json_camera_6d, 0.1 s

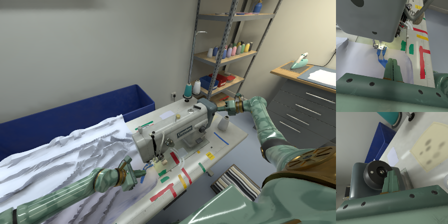R 299 -15 744, -77 11 63, 62 32 71, 0. L -128 312 596, 61 27 75, 53 55 -64, 0. Base. Head -28 42. Camera 673, 0 -74 -67
{"right": {"position": [0.299, -0.015, 0.744], "rotation": [0.126, -0.941, 0.314, 0.622, 0.322, 0.714], "gripper": 0.000}, "left": {"position": [-0.128, 0.312, 0.596], "rotation": [0.589, -0.785, -0.190, 0.534, 0.554, -0.639], "gripper": 0.000}, "base": [0.000, 0.000, 0.000], "head": [-0.487, 0.732]}

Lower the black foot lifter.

{"right": {"position": [0.296, -0.009, 0.743], "rotation": [0.109, -0.939, 0.325, 0.621, 0.320, 0.716], "gripper": 0.000}, "left": {"position": [-0.128, 0.313, 0.596], "rotation": [0.588, -0.786, -0.190, 0.533, 0.554, -0.640], "gripper": 0.005}, "base": [0.000, 0.000, 0.000], "head": [-0.486, 0.732]}
